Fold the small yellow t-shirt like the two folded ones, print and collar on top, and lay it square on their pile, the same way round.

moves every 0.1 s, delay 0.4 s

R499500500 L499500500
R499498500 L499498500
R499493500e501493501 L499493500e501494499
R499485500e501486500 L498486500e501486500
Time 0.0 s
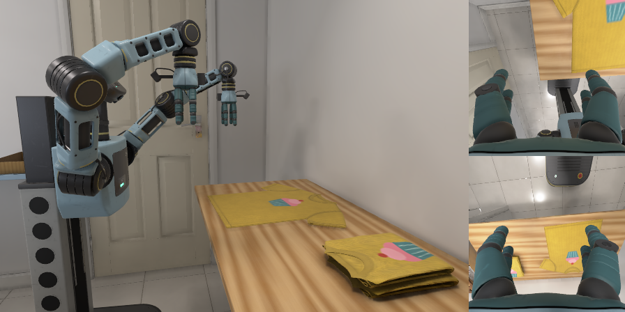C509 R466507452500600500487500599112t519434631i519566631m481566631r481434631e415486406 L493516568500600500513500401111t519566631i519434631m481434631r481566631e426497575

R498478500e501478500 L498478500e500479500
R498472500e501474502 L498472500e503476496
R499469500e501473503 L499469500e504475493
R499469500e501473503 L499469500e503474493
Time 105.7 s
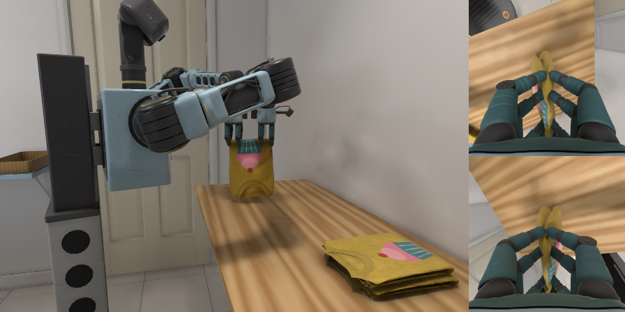C509 R528529508504597523483523404000t518491628i519506627m481509629r481490629e523483419 L499529512504597523517477596001t519510628i519493627m481490628r481509628e440473550

R499488493499512501500 L503488505500512500500
R500492492499513500500 L503492504500512500500
R500494492500513500500 L504494504500513500500m500530480
R499496491500513500500e498492494 L504496503500513500500
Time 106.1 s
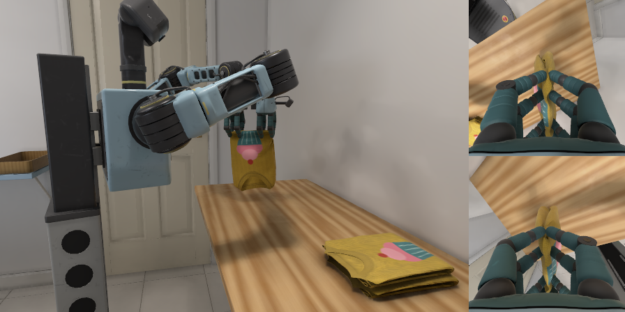C509 R528522506507598520470521407000t518491628i519506627m481509629r481490629e521480419 L500522514506598520531479593000t519510628i519493627m481490629r481510628e437473551

R499497490500513500500 L505497502500513500500
R499497489500513500500 L505497500500513500500
R499497488500512500500 L505497499501512500500i500527483
R500497488500512500500 L506497498501512500500
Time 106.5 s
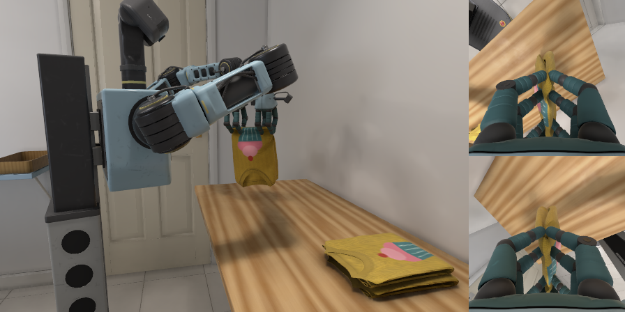C509 R528520504509598519457521412000t518491628i519506627m481509629r481490629e520478418 L502520516509598518543480588000t519510628i519493627m481490629r481509628e436473551

R500497487500512500500 L506498498500512499500
R499498487500512500500 L507498497500512499500
R499498487500512500500 L506498496500512500500
R499498487500512500500 L507498495500512500500
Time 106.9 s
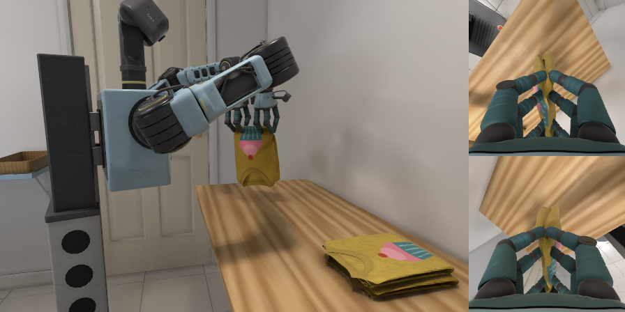C509 R528519500512598517444521420000t518491628i519506627m481509628r481490629e520475415 L504519516512598517556479580000t519510628i519493627m481490629r481509628e436474552

R499498486499511500500 L507498494500512500500
R500498486499511500500 L507498494500511500500
R500498486500511500500 L507498494500511500500
R499499487500510500500 L507499494500510500500
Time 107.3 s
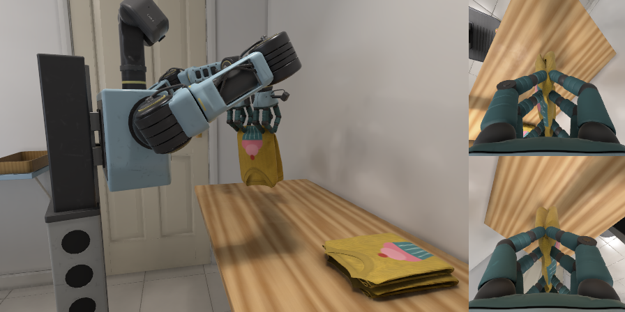C509 R528519496515598515433521429000t518491628i519506627m481509628r481490629e520473412 L507519515514598515567479571000t519510628i519494627m481490629r481509628e437475552

R499499487500510500500 L507499494500510499500
R499499487500509501500 L506499493500509499500
R499499488500509501500 L506499493500509499500
R499499488500509500500 L506499493500509500500
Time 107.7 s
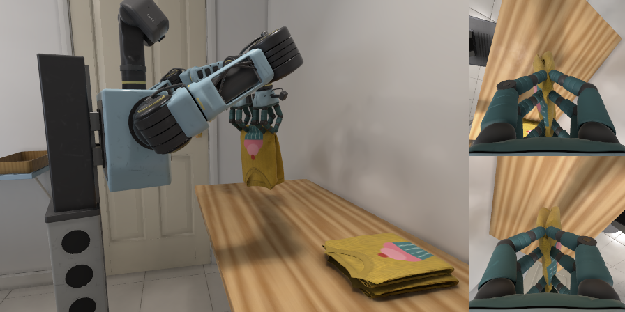C509 R528518491517598513423521439000t518491628i519506627m481509628r481490629e520472408 L510518513516598513577480561000t519510628i519494627m481490629r481509628e440475551

R500499489500508500500 L506499494500508500500
R500499489500508500500 L506499494500508500500
R500499490500507500500 L505499494500507500500
hold
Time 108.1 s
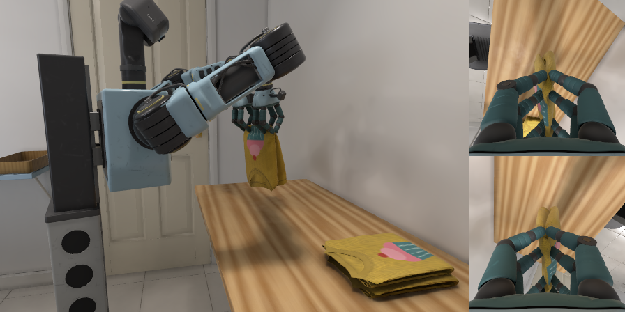C509 R528518487517598511418521447000t518491628i519506627m481508628r481490629e521471405 L512518511518598511582479553000t519510628i519494627m481490629r481509628e441476550

L501500497
hold
hold
hold
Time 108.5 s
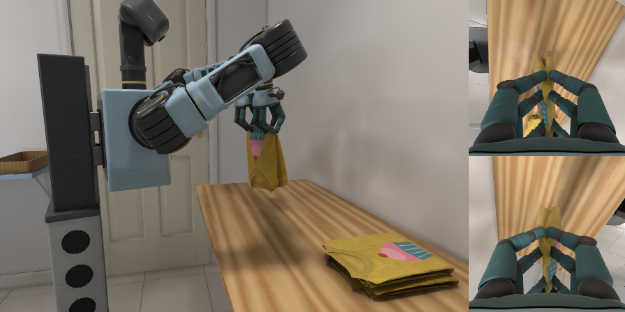C509 R529518484518598510413521455000t518491628i519506627m481508628r481490629e521470402 L514518509518598509587480545000t519510628i519494627m481490629r481509628e444476549

hold
hold
hold
hold
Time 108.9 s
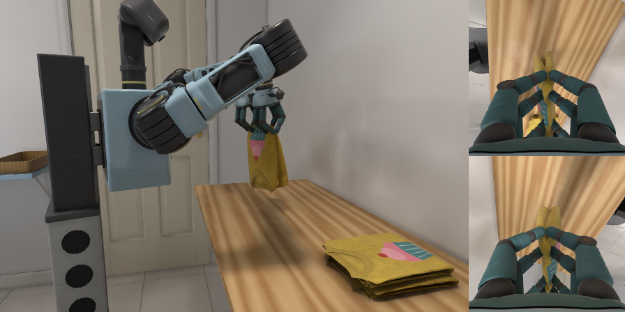C509 R529518484519598509413521455000t518491628i519506627m481508628r481490629e521470402 L515518509518598509587480545000t519510628i519494627m481490629r481509628e444476549

hold
hold
hold
hold
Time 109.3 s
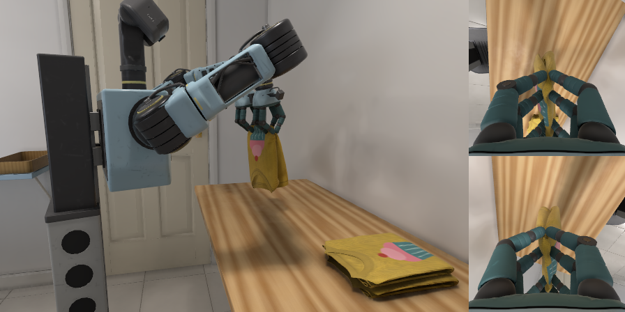C509 R529518484519598509413521455000t518491628i519506627m481508628r481490629e521470402 L515518509518598509587480545000t519510628i519494627m481490629r481509628e444476549

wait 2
B501498499
B503491495
B506479490
B509467485
B511456480
B513447476
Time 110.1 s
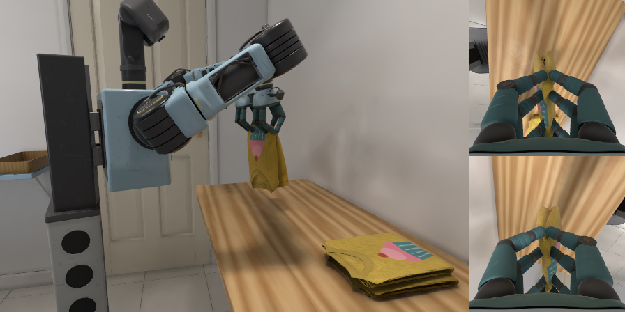C509 R529518483519598509413521456000t518491628i519506627m481508628r481490629e522470401 L515518508519598509587480544000t519510628i519494627m481490629r481509628e445476548

B515441473
R498499499 B516438471
B517436470
B516436471
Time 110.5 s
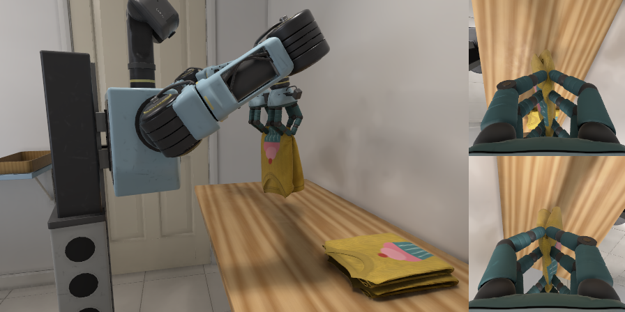C509 R544518463519598508410521461000t518491628i519506627m481508628r481490629e531470381 L532518489519598508590480539000t519510628i519494627m481490629r481509628e464476533

B515439472
B514445475
B513453478
B510462482
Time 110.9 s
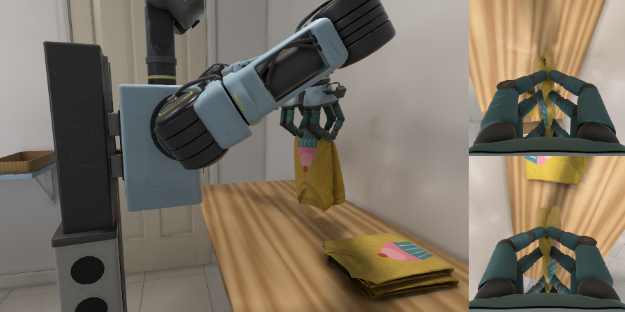C509 R564518431520598507407521469000t518491628i519506627m481508628r481490629e544470351 L554518458519598506593480531000t519510628i519494627m481490629r481509628e489476508

B507473487
B504485493
hold
hold
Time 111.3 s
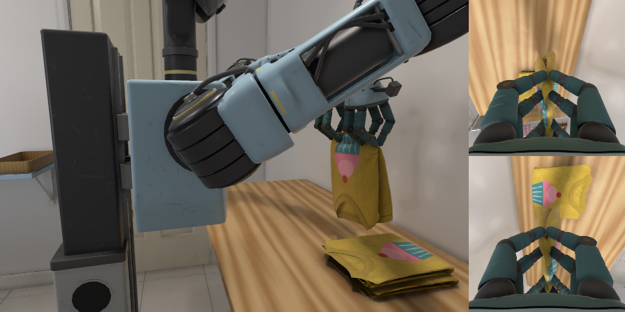C509 R576518406520598506406521474000t518491628i519506627m481508628r481490629e550470331 L568518434520598505595480526000t519510628i519494627m481490629r481509628e504476491

hold
hold
hold
hold
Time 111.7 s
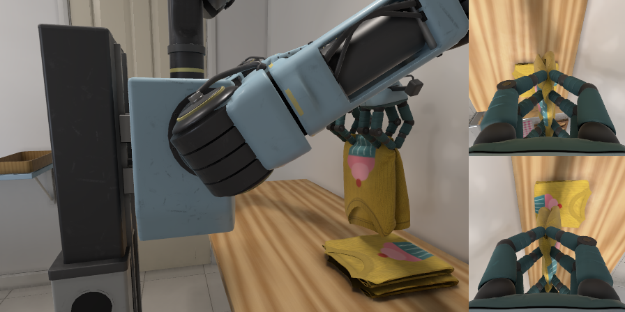C509 R579518400520598505405521476000t518491628i519506627m481508628r481490629e553470323 L571518428520598505595480524000t519510628i519494627m481490629r481509628e511476483

hold
hold
hold
hold
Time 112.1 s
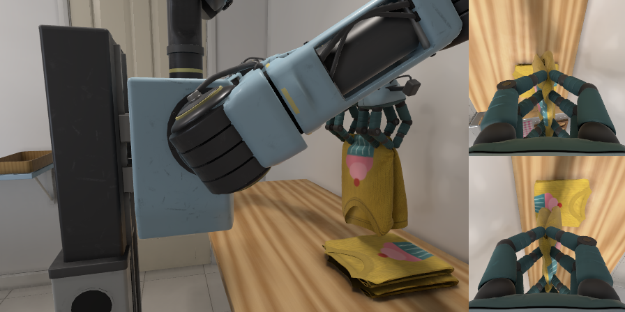C509 R579518400520598505405521476000t518491628i519506627m481508628r481490629e553470323 L571518428520598505595480524000t519510628i519494627m481490629r481509628e511476483

hold
hold
hold
hold
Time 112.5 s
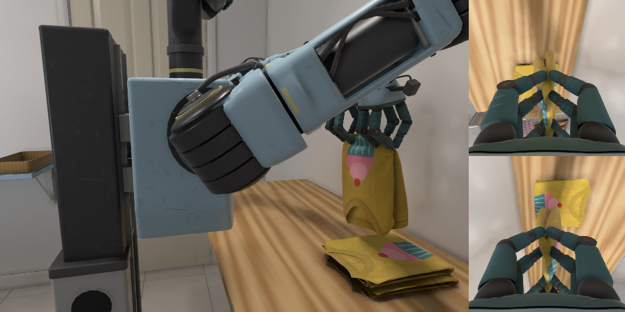C509 R579518400520598505405521476000t518491628i519506627m481508628r481490629e553470322 L571518428520598505595480524000t519510628i519494627m481490629r481509628e511476483

hold
hold
hold
hold
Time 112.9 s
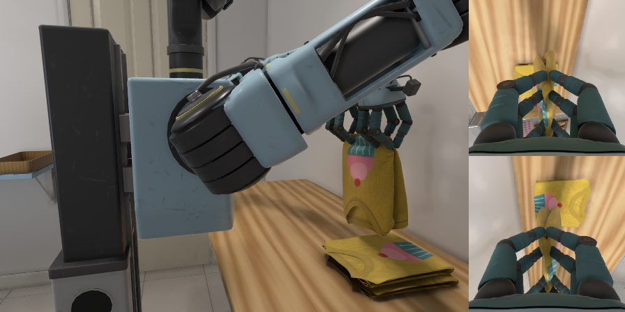C509 R579518400520598505405521476000t518491628i519506627m481508628r481490629e553470322 L571518428520598505595480524000t519510628i519494627m481490629r481509628e511476483

hold
hold
hold
hold
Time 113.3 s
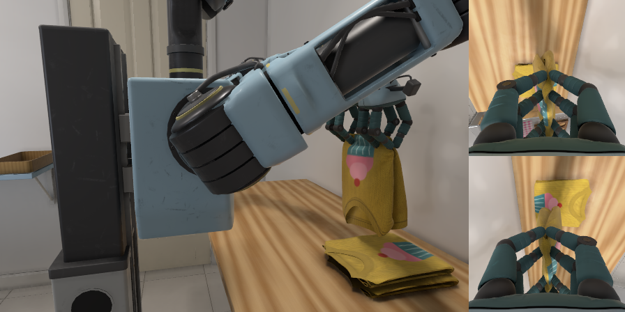C509 R579518400520598505405521476000t518491628i519506627m481508628r481490629e553470322 L571518428520598505595480524000t519510628i519494627m481490629r481509628e511476483

R496500495 L496499495
R493500491 L493499491
R491499487500501500500 L490499487
R490499486 L489499486
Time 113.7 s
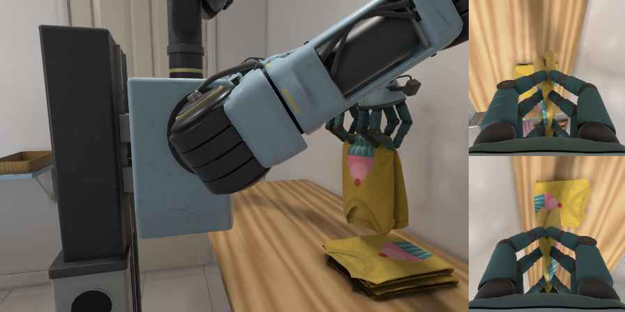C509 R579518400520598505405521476000t518491628i519506627m481508628r481490629e553470322 L571518428520598505595480524000t519510628i519494627m481490629r481509628e511476483

R489500485500500501500 L489500486
R488500485 L489500486500501501500
R488500485499500502500 L488500486
R488500485 L487500485500500502500
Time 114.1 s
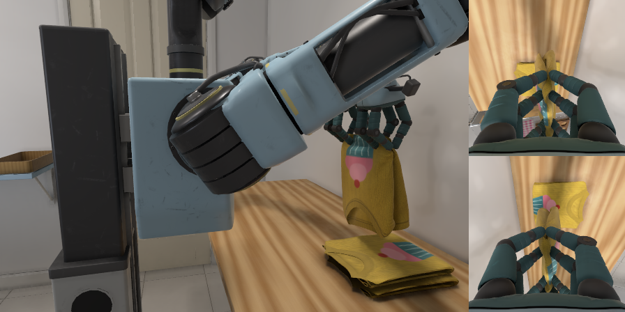C509 R576518397520598505405521477000t518491628i519506627m481508628r481490629e552470319 L568518425520598505595479524000t519510628i519494627m481490629r481509628e511475482

R487500485499500502500 L486500485500500502500
R486500485499500502500 L486500485499500502500
R485499485 L486500485499500502500
R485500485500500503500 L485500485499500503500
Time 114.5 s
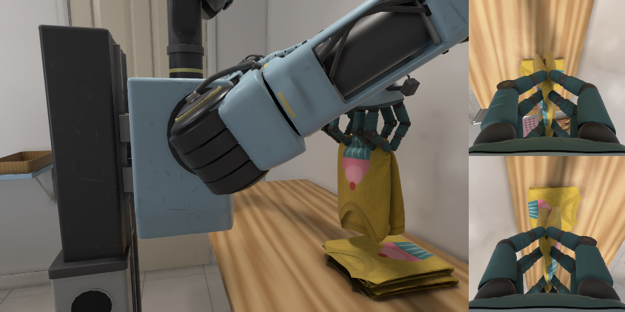C509 R573518392519598505405520476000t518491628i519506627m481508628r481490629e552470315 L565518420519598505595480524000t519510628i519494627m481490629r481509628e512475481

R484500485500500503500 L484500485
R484501485499500503500 L483500485499500503500t500480490
R483501485499500503500 L483501485499500503500
R482501485499501504500 L482501485499500503500i500527482
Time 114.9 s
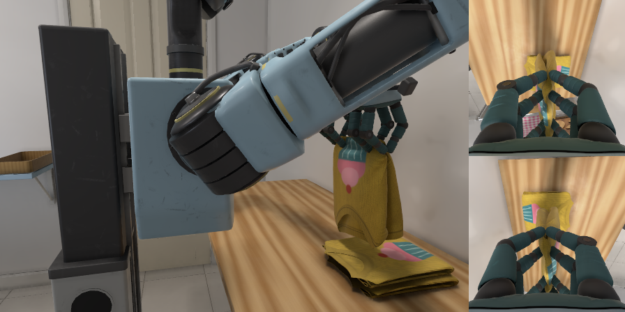C509 R568518387517598504405518476000t518491628i519506627m481508628r481490629e551470310 L561518415517598504596483524000t519510628i519494627m481490629r481509628e513474479

R481502486499501504500 L481502486499501504500m500531479
R481503486498500504500 L481503487499501504500r500470480
R481504487498500504500 L480505488499500504500
R480506488499500504500 L481507488499500504500
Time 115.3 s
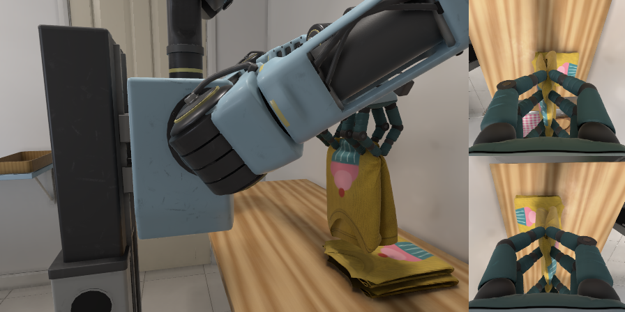C509 R562519381513599504404514476000t518491628i519506627m481508628r481490629e549471303 L554519409513599503596487524000t519509628i519493628m481490629r481509628e514472476

R481508489499500504500 L481509489499500505500
R482511490499500505500e498503492 L482511490499500505500
R487515493498500507500 L487514492498500506500
R493518496498500507500 L492518495498500507500
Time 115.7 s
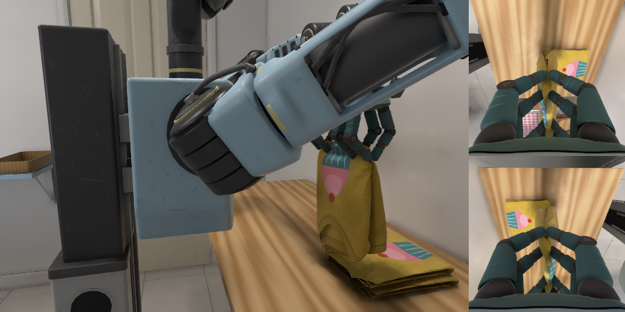C509 R555521377509600502403509476000t518491628i519506627m481509628r481490629e548472299 L547521405509600502597491524000t519509628i519493628m481490629r481508628e515472474

R499521499498500507500 L499521499498500507500
R504522501498500506500 L504522502498501506500i500528481
R508520502499500505500 L509520503499500505500
R512517503499500504500 L512517504499500504500m500532479
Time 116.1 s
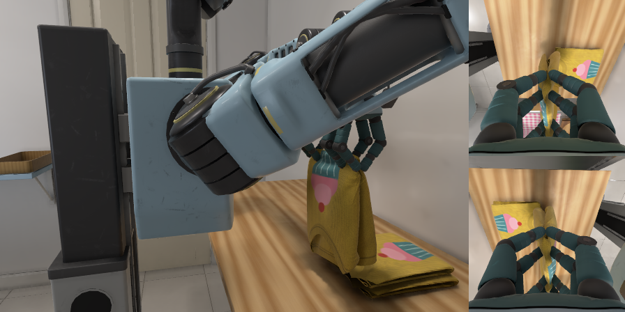C509 R551525374502600501403502476000t518491628i519506627m481509628r481490629e548474297 L543525401502600500597498525000t519509628i519493628m481490629r481508628e517474473

R515513504499500503500 L515514504499500503500
R518510505499501502500 L518510505499500502500
R519508505 L519508506
R519508505500500501500 L519507506500500501500e504504497
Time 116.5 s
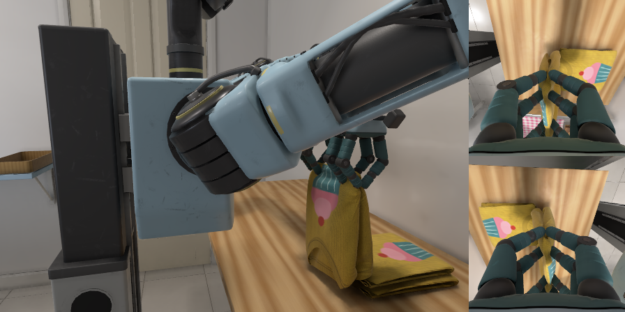C509 R553533374495600499403495475000t518491628i519506627m481509629r481490629e551477299 L545533402494600499597506524000t519509628i519493628m481489629r481508628e520479474

R518508505500500501500 L518508505500500501500
R518508505500500501500 L517508504
R518508504500500501500 L517509505499501501500
R517508504 L517508505
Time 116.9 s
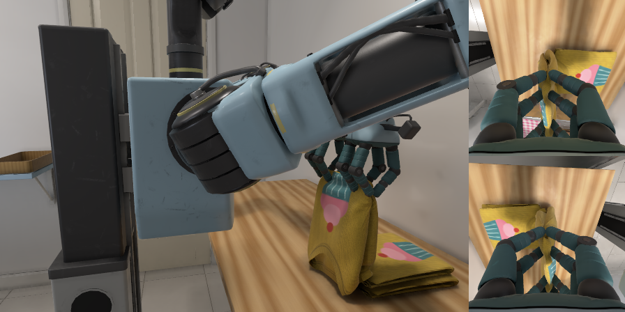C509 R560536376492600498403492476000t518491628i519506627m481509629r481490629e553480301 L552536404492600498597508524000t519509628i519493628m481489629r481508628e522481473

R516508504500500501500 L516508505499500501500
R515508505 L515508504
R515508504 L515508504
R514507504500500500500 L515508504500500500500
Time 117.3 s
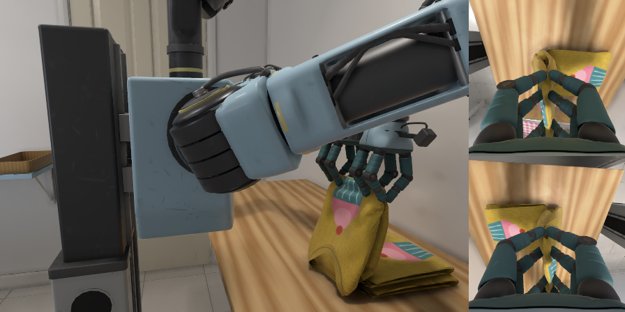C509 R567539377490599498404490476000t518491628i519506627m481509629r481490629e555482304 L559539405490599497597510524000t519509628i519493628m481489629r481508628e523484472

R514507504 L514507504
R513507504499501501500 L513507504500500501500
R513507504 L512506504
R511506503 L511506504
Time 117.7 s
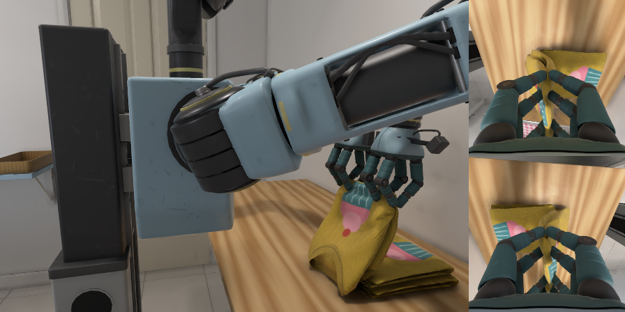C509 R572542379489599498404489476000t518491628i519506627m481509629r481490629e557484307 L564542407489599497596511524000t519509628i519493628m481489629r481508628e525486470

R507504502 L507504502
L503502501
R500500500
hold
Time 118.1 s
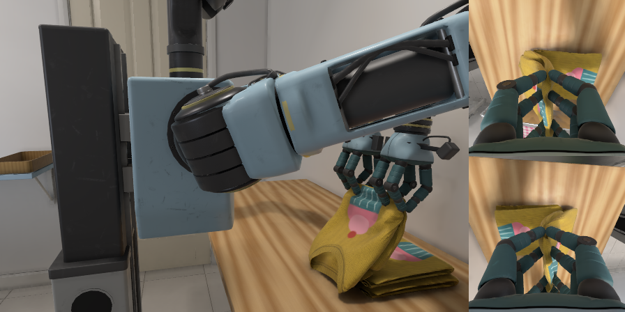C509 R577545380488599497404487476000t518491628i519506627m481509629r481491629e558485309 L569545408488599497596512524000t519509628i519493628m481489629r481508628e526487469

hold
hold
hold
R502502501 L502502501
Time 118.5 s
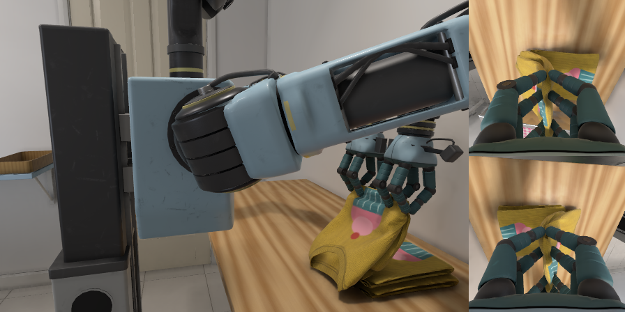C509 R578546380488599497404488476000t518491628i519506627m481509629r481491629e559486310 L570546408488599497596512524000t519509628i519493628m481489629r481508628e527488468

R506504501 L506504502
R510507502500500501500e502502508 L510507503500500501500
R512509503 L512509503
R513510504500500501500 L513511503
R514512504500500501500 L514512504499500501500
R516513504 L515513504
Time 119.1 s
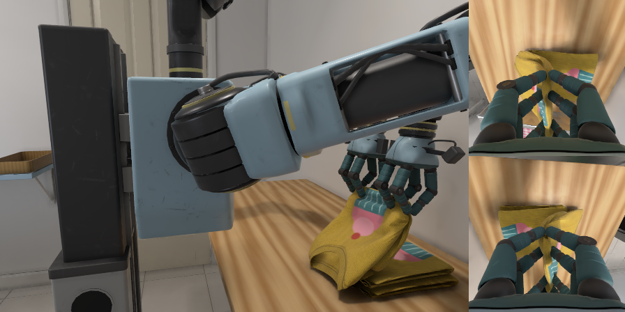C509 R580547381488599497404488476000t518491628i519506627m481509629r481491629e559486311 L572546409488599497596512524000t519509628i519493628m481489629r481508628e527489468

R517514504500500501500 L516514504
R517515504 L517515505500500501500
R517515505 L518516505
R518516505500500500500 L518516505
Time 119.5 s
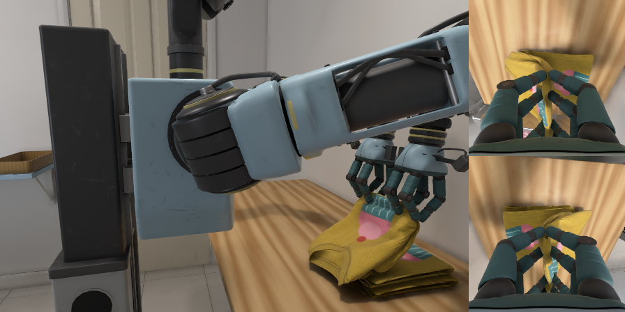C509 R585550382486599497404486476000t518491628i519506627m481509629r481491629e560488314 L577550410486599497596514524000t519509628i519493628m481489629r481508628e529491465

R518516505499500501500 L517516504500500500500
R517517504 L517516505
R516516504 L516516505500500500500
R515515504 L515516504
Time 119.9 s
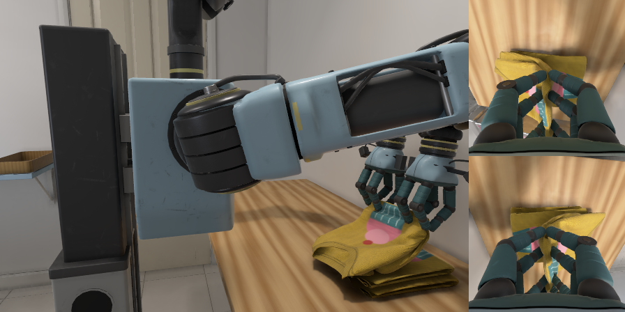C509 R591556384485599497404485476000t518491628i519506627m481509629r481491629e562491318 L583556411485599496596516524000t519509628i519493628m481489629r481508628e531495462

R514515504 L513515504
R512514503500500500500 L512514503500500500500
R510513503 L511512503
R509510502 L509511503
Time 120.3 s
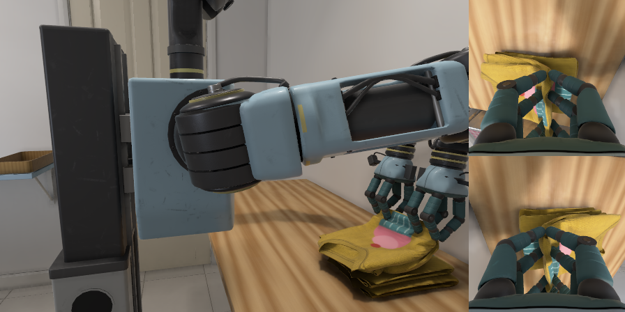C509 R598562385483599496404483476000t518491628i519506627m481509629r481491629e563496325 L590562413484599496596517524000t519509628i519493628m481489629r481508628e533500457

R508509502 L507509503
L504506502
hold
R499500500
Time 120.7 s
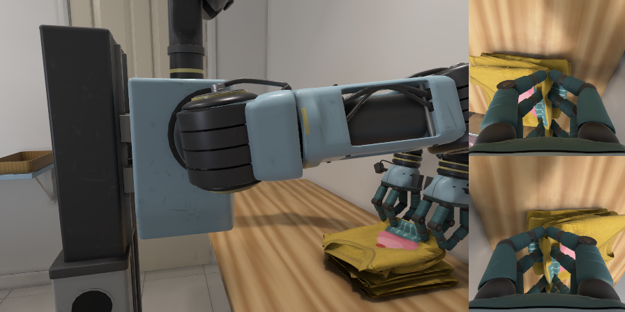C509 R602567386483598496405482476000t518491628i519506627m481509629r481491629e563500329 L595567414483598496595517524000t519509628i519493628m481489629r481508628e535504451

hold
hold
hold
hold
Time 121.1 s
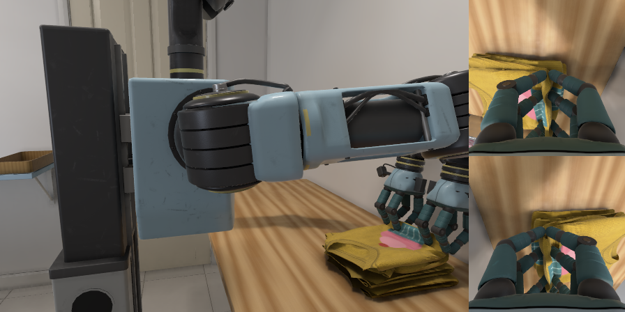C509 R604569387483598496404483476000t518491628i519506627m481509629r481491629e563501332 L596569415484599496596517524000t519509628i519493628m481489629r481508628e535506448

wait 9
R500501499 L499501499
R500502498 L499502498
R500503497 L500503497
R500503497t500518490i500474483m500470480r500531480 L500504497m500532479r500471481
R500503498t500513494i500481490m500477487r500523487 Lt499486493i500521488m500525486r500478488
R501502499500500499500t500501500i500498499m500495497r500506497 L500502499t499499500i500503499m500507497r500496499
R502501500501500498500t500492503i500511504m500508502r500493502 L501501500500501498500t499508503i500490503m500494502r500509503
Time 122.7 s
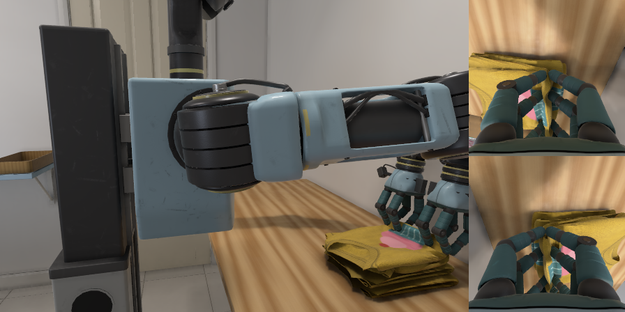C509 R605570386483598496404483476000t518491628i519506627m481509629r481491629e564502332 L597570414484599496596517524000t519509628i519493628m481489629r481508628e536506447

R503500500501500497500t500488503i500516504m500513502r500488502 L502500501t500512503i500486504m500490502r500513503
R504499501501500497500t501487502i500518504m500514502r500487502 L503499502501500496500t500513502i500484503m500488501r500514502
R504499502501500496500t501493501i500511502m500513502r500490501 L504499502501500496500t500507501i500490502r500509501
R505498502501500496500t500496500m500507501 L504498502501500495500t500504500i500494500m500494500r500506500
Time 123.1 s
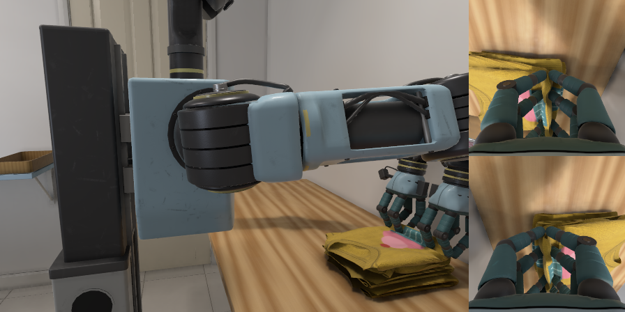C509 R605571386484599496404483476000t518490629i519506627m481510629r481490629e564502332 L597571414484599496596517524001t519510629i519492628m481489630r481509629e536507445

R505498501501500495500t500496500i500505500m500505500r500495500 L505498502501500496500t500504500i500495500m500495500r500505500
R505498501501500496500m500502500 L505498502501500496500
R505499501501500496500t500495500i500506500m500504500r500495500 L505499502501500496500t500505500i500495500m500495500r500504500
R505499501501500496500 L504499502501500495500i500496500m500496500r500504500
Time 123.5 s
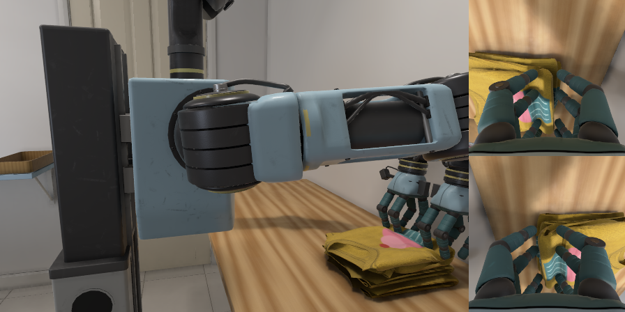C509 R607571386488599497404488476029t519477631i519523631m481525631r481477631e564502331 L600571414488599497596512524028t519523632i519478632m481477631r481523631e536507446

R505499502501500495500t500495500i500505500m500505500r500495500 L505498502501500495500t500505500i500495500m500495500r500505500
R505498502501500495500t500496500i500504500r500496500 L505498502501500496500t500504500i500495500m500496500r500505500
R505498502501500496500t500496500i500504500m500504500r500496500 L505498502501500496500t500504500m500496500r500504500
R505498501501500496500m500502500 L504498502501500496500i500497500
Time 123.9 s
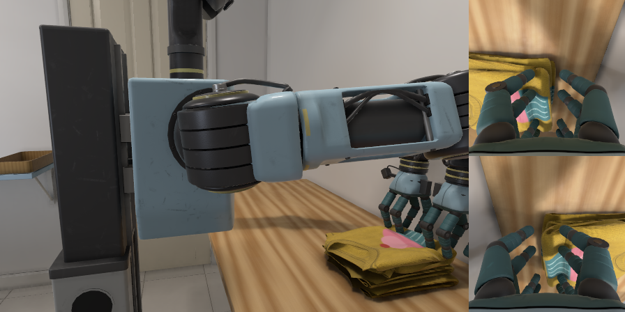C509 R610570387493600498403493476040t519472631i519528631m481528631r481472631e564501331 L602570415493600498597507524039t519528631i519473631m481472631r481527631e536506446

R504498501501500497500 L503498502501500496500
R502499501
L500499500
R499499500500500499500
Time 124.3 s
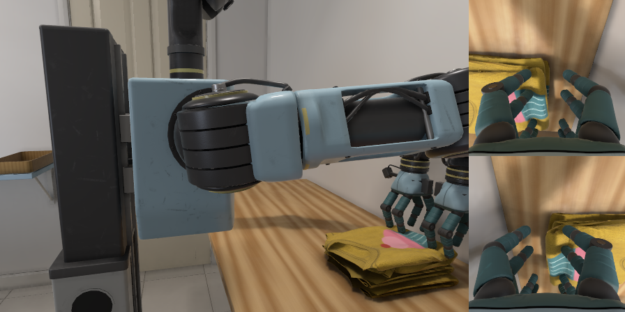C509 R612570387498600500403498475048t519468631i519532631m481532631r481468631e564501331 L604570415498600500597502524047t519532631i519468631m481468631r481532631e536506447

R499499500
hold
hold
hold
